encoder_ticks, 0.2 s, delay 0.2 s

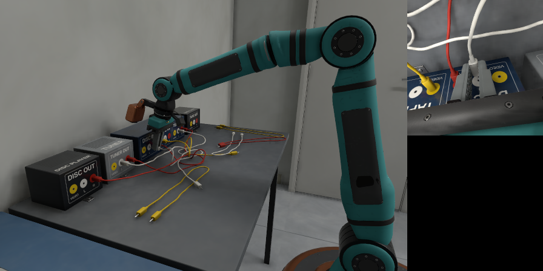R joints 10 8 102 1 55 -3, 771 -127 857, 25 -3 -97, 13 99 0, 12. Camera 361 769 1198, 24 -93 -29, -97 -25 1
2166,2142,3206,2057,2673,2010,12

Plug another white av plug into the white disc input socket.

2165,2155,3189,2057,2677,2011,0
